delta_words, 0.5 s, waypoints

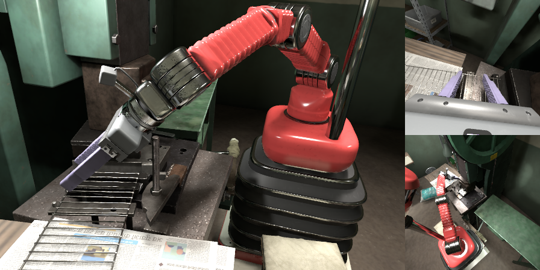R -222 325 481, -71 70 2, -2 -4 100, 63. Camera 482, 2 44 90, 100 -5 0

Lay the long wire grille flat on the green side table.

R left 12 down 55 near 1 ccw 1
